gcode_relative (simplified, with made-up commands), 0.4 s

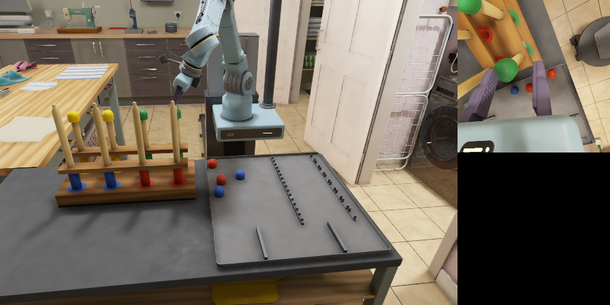R 483 -261 1141, -11 -42 -90, -97 25 0, 47. Base. Camera 1456 -220 1478, -86 11 -49, 12 99 1

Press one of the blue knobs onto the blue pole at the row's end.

G91 G1 X7.8 Y11.9 Z2.7 A-1.4 B-0.2 C3.1 S47.3
